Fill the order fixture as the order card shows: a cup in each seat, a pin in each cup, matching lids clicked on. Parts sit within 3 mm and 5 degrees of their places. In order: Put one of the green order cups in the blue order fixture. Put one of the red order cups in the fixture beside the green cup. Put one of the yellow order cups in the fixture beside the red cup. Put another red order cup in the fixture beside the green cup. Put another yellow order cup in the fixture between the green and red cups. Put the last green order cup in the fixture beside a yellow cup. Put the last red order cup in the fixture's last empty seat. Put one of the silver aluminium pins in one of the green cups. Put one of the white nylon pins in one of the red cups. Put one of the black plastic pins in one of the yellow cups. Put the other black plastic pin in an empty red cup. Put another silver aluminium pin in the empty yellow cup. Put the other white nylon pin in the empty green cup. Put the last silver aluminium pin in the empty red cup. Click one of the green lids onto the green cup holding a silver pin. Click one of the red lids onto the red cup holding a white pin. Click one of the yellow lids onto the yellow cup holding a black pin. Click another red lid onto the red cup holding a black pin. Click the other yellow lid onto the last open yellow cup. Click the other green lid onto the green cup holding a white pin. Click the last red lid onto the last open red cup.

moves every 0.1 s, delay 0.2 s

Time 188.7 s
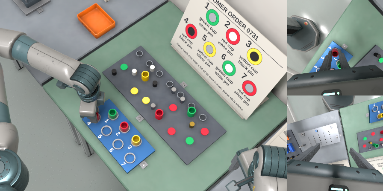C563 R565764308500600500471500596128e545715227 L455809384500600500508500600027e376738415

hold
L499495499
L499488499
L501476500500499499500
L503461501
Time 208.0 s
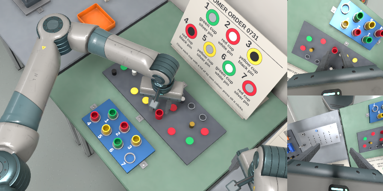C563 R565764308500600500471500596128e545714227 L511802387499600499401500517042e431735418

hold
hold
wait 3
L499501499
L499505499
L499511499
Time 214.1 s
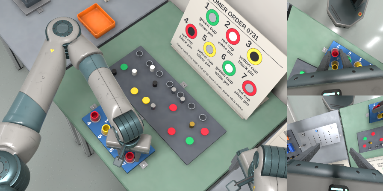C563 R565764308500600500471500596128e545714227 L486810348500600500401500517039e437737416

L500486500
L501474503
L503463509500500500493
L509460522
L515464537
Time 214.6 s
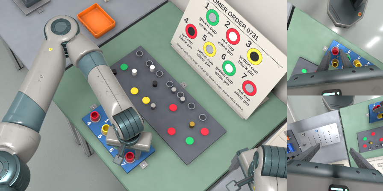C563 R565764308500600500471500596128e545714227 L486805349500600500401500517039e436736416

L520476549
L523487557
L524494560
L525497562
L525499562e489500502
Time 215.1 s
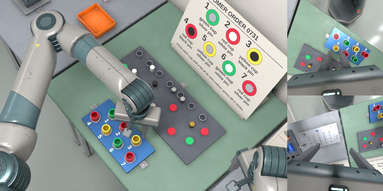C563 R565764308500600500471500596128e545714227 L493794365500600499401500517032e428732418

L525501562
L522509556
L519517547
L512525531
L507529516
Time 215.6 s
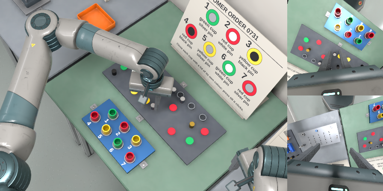C563 R565764308500600500471500596128e545714227 L503795389499600499401499517032e424732419

L502525506
L501518501
L500510499
hold
hold
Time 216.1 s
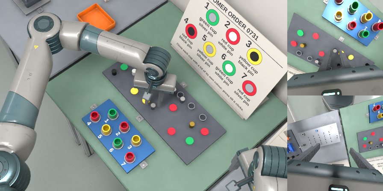C563 R565764308500600500471500596128e545714227 L506805396499600500401499517032e424736419

hold
L499499499
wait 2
L499502499
L499506499
L499510499
L499512499
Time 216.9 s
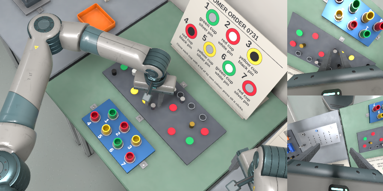C563 R565764308500600500471500596128e545714227 L506806396500600500401500517032e424737419

L500510499
L500506499
hold
hold
hold
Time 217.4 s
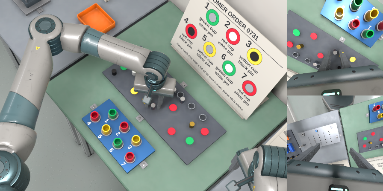C563 R565764308500600500471500596128e545714227 L506810396500600500401500517032e424738419

L499499498500500500478
hold
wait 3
L499499499500500500493
hold
hold
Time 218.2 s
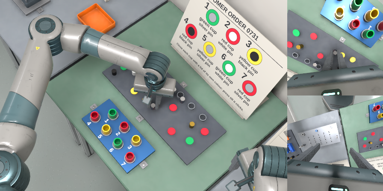C563 R565764308500600500471500596128e545714227 L506811396500600500401500517017e424738419

hold
L499492499
L498484499
L490470497
L479460494
L460464489
L444474485
L435486483
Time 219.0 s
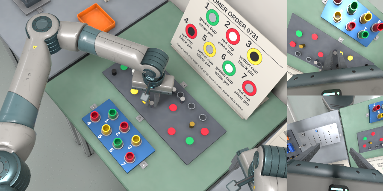C563 R565764308500600500471500596128e545714227 L503804395500600500401500517017e421736419

L433494483
L440499484
L449502487
L464504490
L477505493
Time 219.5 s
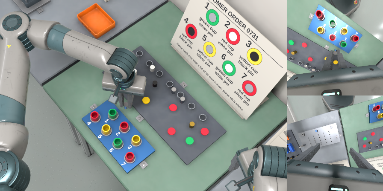C563 R565764308500600500471500596128e545714227 L480797390501600500401501517017e401736420

hold
hold
hold
hold
hold
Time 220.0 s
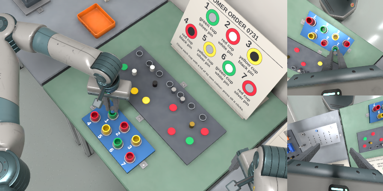C563 R565764308500600500471500596128e545714227 L471799387500600500401500517017e392737419

L499499499
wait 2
L499503499
L499507499
L499512498
L499515499
L499514499
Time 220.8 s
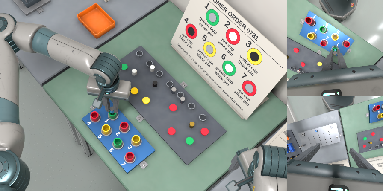C563 R565764308500600500471500596128e545714227 L470800387500600500401500517017e392737419

L499510499
hold
L500502499
hold
hold
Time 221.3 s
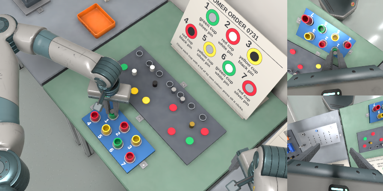C563 R565764308500600500471500596128e545714227 L470805387500600500401500517017e392738419

hold
L499499498500500500512
hold
hold
hold
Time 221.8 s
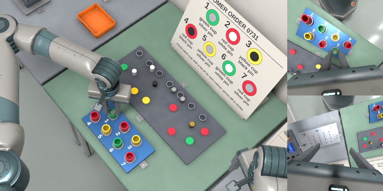C563 R565764308500600500471500596128e545714227 L470806387500600500401500517029e392738419

L500498499
L500494501
L502489505500500499503
L507487518
L513489533
L519493547
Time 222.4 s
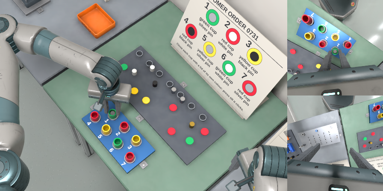C563 R565764308500600500471500596128e545714227 L471804388500600500401500517032e392738419

L523496556
Re499500503 L525498561501500500500e518496502
L526498562
L525499560
L523500557
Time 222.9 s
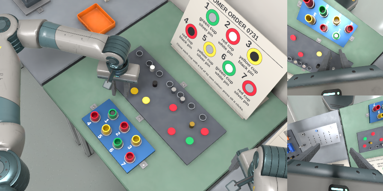C563 R565764308500600500471500596128e545714227 L478802406500600499401500517032e394737419

L519503548
L515507539
L510509525
L505509514
L502506506
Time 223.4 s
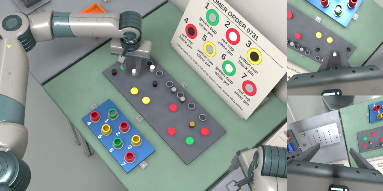C563 R565764308500600500471500596128e545714227 L487803427500600499401500517032e402736420

hold
hold
hold
hold
hold
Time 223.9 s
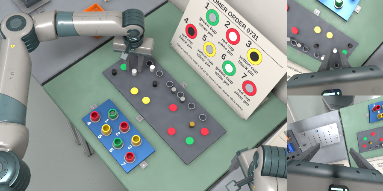C563 R565764308500600500471500596128e545714227 L489806431500600500401500517032e404737420

hold
L499502498
L499506498
L500510499
L500512499
L500510499
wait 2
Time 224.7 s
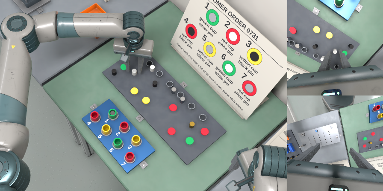C563 R565764308500600500471500596128e545714227 L489809431500600500401500517032e404738420

hold
L499499499500500500478
hold
hold
hold
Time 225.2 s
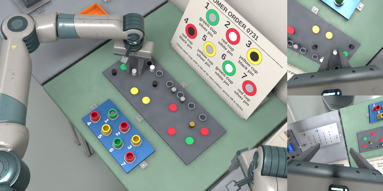C563 R565764308500600500471500596128e545714227 L489811431500600500401500517028e404738420

hold
L500499499500500500493
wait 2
L499492498
L499485497
L498471490
L497462480
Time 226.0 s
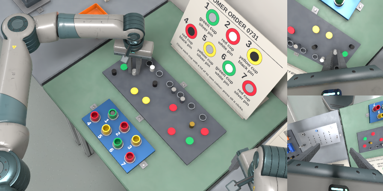C563 R565764308500600500471500596128e545714227 L489810431500600500401500517016e404738420

L494464463
L492473447
L490485436
L489492430
L489497428e505496499
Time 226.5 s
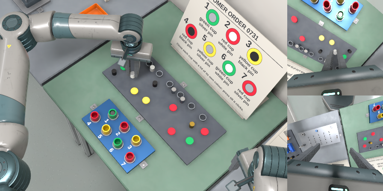C563 R565764308500600500471500596128e545714227 L487798419500600500401500517016e402736420

L489498427
L489499429
L489500432
L491501441
L492502451
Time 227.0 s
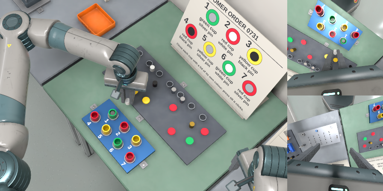C563 R565764308500600500471500596128e545714227 L483797391500600501401500517016e403735420

L495504465
L496505478
L498504488
hold
L499500497
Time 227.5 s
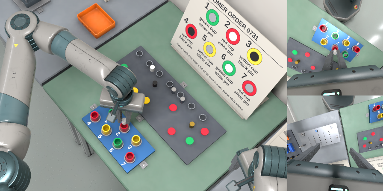C563 R565764308500600500471500596128e545714227 L481799376500600500401500517016e408735420

hold
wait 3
L499502499
L499507499
L499512498
L500515498
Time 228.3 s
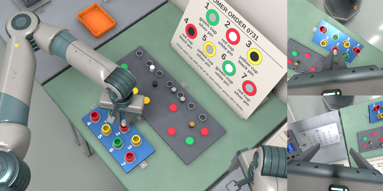C563 R565764308500600500471500596128e545714227 L481800375500600500401500517016e409735420

L500514499
L499510499
L499505499
L499502499
hold
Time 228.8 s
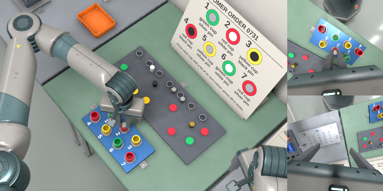C563 R565764308500600500471500596128e545714227 L481805375500600500401500517016e409737420

hold
hold
L500499499500500500512
hold
hold
hold
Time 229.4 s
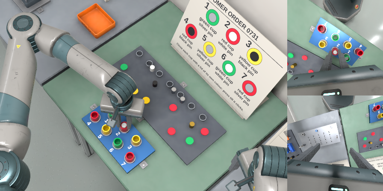C563 R565764308500600500471500596128e545714227 L481806375500600500401500517029e409737420

L499498499
L500493500
L502487504501500500503
L511484517
L520484532
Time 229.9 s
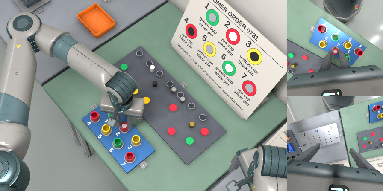C563 R565764308500600500471500596128e545714227 L481805375500600500401500517028e409737420

L529489547500500500500e508495499
L534493556
L537497561
L538498562
L537499561
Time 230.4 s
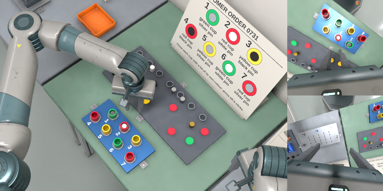C563 R565764308500600500471500596128e545714227 L491800391499600499401500517031e410735420

L535501558
L530506549
L524511539
L515514525
L508513513
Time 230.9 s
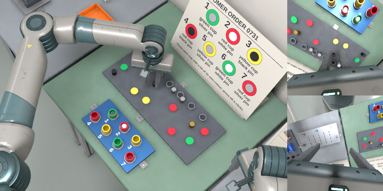C563 R565764308500600500471500596128e545714227 L505801414499600499401499517031e419735419

L503509505
hold
hold
hold
hold
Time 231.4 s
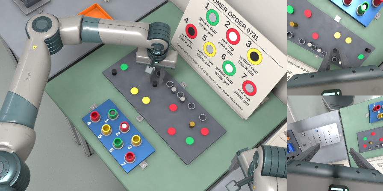C563 R565764308500600500471500596128e545714227 L508806419500600500401500517031e422737419

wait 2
L499502499
L500506499
L500510499e503501501
L500512499e504502501
L499509499e503502500
L499506499e503502501
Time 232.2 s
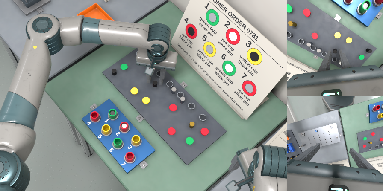C563 R565764308500600500471500596128e545714227 L508808419500600500401500517031e423737419

hold
hold
hold
L500499498500500500478
hold
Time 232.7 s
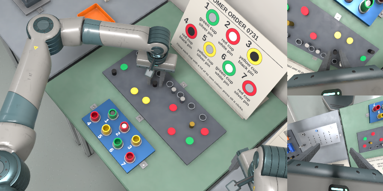C563 R565764308500600500471500596128e545714227 L508811419500600500401500517031e423738419

hold
L499499499
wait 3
L499492499
L499484497
L497470490
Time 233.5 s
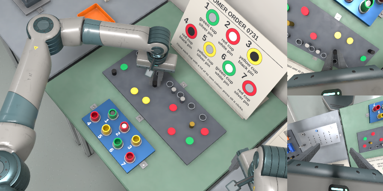C563 R565764308500600500471500596128e545714227 L508811419500600500401500517017e423738419

L494461479
L488464462
L484474447
L480485436e496493500
L479493431
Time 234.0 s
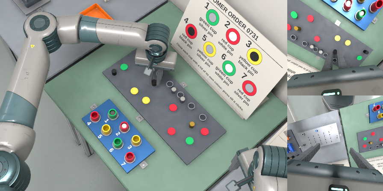C563 R565764308500600500471500596128e545714227 L506801413500600500401500517017e421735419

L478497428
L477499427
L478499429
L479499433
L482501441
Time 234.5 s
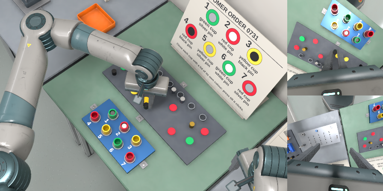C563 R565764308500600500471500596128e545714227 L499797387500600501401500517017e420733419

L485502451
L489504465
L493505478
L496504488
hold
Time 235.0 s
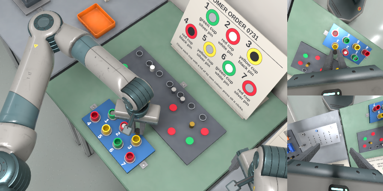C563 R565764308500600500471500596128e545714227 L492798365500600500401500517017e426733418

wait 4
L499499499
hold
hold
L499503499
L499507499
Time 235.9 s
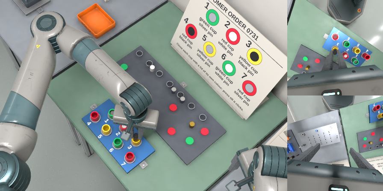C563 R565764308500600500471500596128e545714227 L491799363500600500401500517017e427734418

L499512498
L500515499
L500514499
L500510499
L499505499
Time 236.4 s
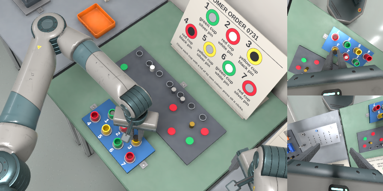C563 R565764308500600500471500596128e545714227 L491803363500600500401500517017e427735418

L499502499
hold
hold
hold
L499499498500500500512
Le501498500
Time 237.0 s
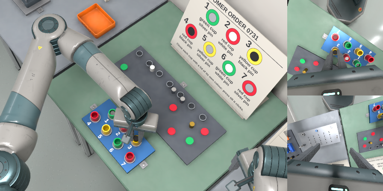C563 R565764308500600500471500596128e545714227 L491806363500600500401500517017e427736418

hold
hold
L499496500
L499490501
L496486511500500500503
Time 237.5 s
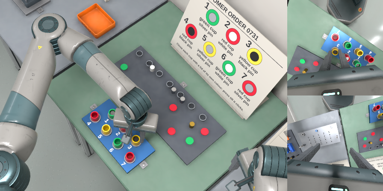C563 R565764308500600500471500596128e545714227 L491806363500600500401500517029e427736418

L491484526
L486486542
L482491555
L479495563
L478498566
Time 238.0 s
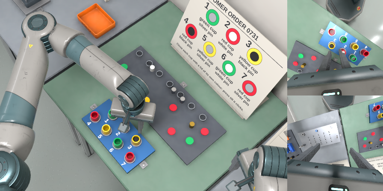C563 R565764308500600500471500596128e545714227 L488801372500600499401500517032e420735419

L478499567
L478499568
L478498568
L477498568
L477499566
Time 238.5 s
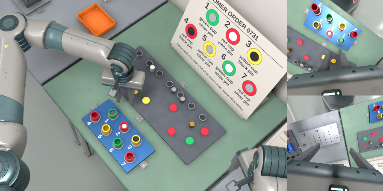C563 R565764308500600500471500596128e545714227 L480800399500600499401500517032e399736420

L478501564
L481504556
L485509546
L489512532
L493513518
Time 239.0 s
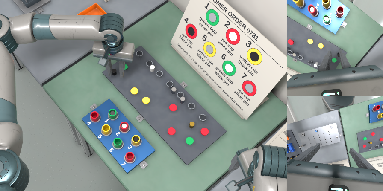C563 R565764308500600500471500596128e545714227 L472801424500600499401500517032e388737418

L496510508
hold
hold
hold
L500499499
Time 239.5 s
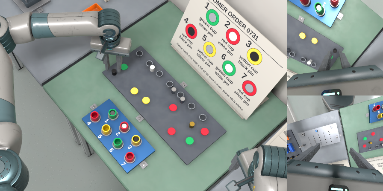C563 R565764308500600500471500596128e545714227 L470806431499600499401500517032e386738418

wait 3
L500502499
L500506499
L500510499
L499512499
L499510499
L499506499
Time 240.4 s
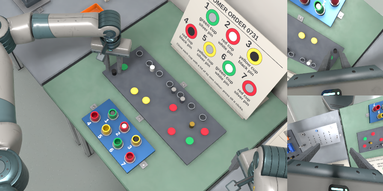C563 R565764308500600500471500596128e545714227 L470808431500600500401500517032e386738418

hold
hold
hold
L499499499501500500478
hold
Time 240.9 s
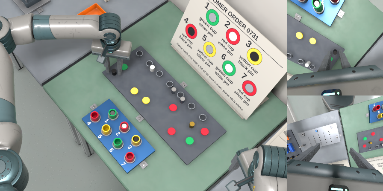C563 R565764308500600500471500596128e545714227 L470811431500600499401500517032e386738418

hold
hold
L500499499500500499493
hold
hold
